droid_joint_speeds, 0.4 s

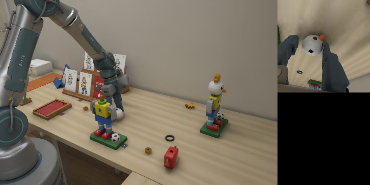R joints -33 25 118 -23 36 95, 468 213 789, 18 -16 -97, 68 73 0, 70. Torso joints 28. Camera 258 -709 1329, 29 86 -43, 94 -33 -3

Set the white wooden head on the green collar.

[0.01, 0.02, 0.01, -0.01, -0.03, 0.01, 0.30, 0.000]
